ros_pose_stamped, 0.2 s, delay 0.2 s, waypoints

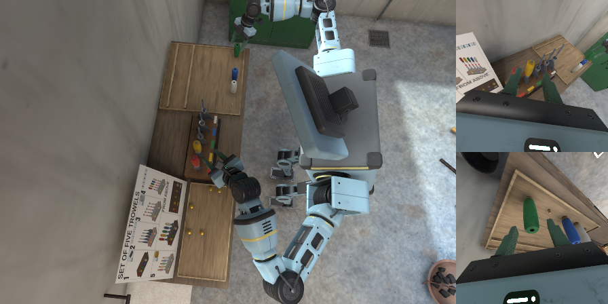R 453 -541 109, 28 30 -91, -72 69 0, 60. L 493 151 344, 60 -60 -53, -70 -71 1, 42. Base. Camera 425 428 1282, 1 -31 -95, -99 -11 2
right_pose: {position: {x: 0.4529, y: -0.5411, z: 0.1086}, orientation: {x: -0.383, y: 0.899, z: 0.086, w: 0.195}}
right_gripper: {position: 0.0596}
left_pose: {position: {x: 0.4930, y: 0.1508, z: 0.3435}, orientation: {x: 0.809, y: -0.332, z: 0.448, w: 0.187}}
left_gripper: {position: 0.0419}
base: {forward: 0.0000, left: 0.0000, turn_left: 0.000}

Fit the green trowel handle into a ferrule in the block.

right_pose: {position: {x: 0.4567, y: -0.5387, z: 0.0746}, orientation: {x: -0.383, y: 0.898, z: 0.082, w: 0.200}}
left_pose: {position: {x: 0.4921, y: 0.1512, z: 0.3433}, orientation: {x: 0.809, y: -0.332, z: 0.448, w: 0.187}}
base: {forward: 0.0003, left: 0.0000, turn_left: 0.000}
